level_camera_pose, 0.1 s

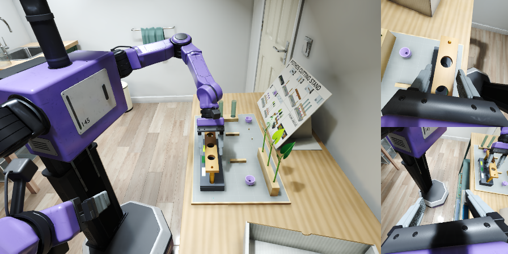R -235 343 236, -8 66 75, 95 -17 25, 94. L 44 514 571, -2 82 -57, -100 0 4, 58. Base. Camera 1449, -3 57 82, 100 6 0
R441586309492566575595483525094 L511628393498582443400500504058 B500500500

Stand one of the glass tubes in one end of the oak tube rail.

L511623395
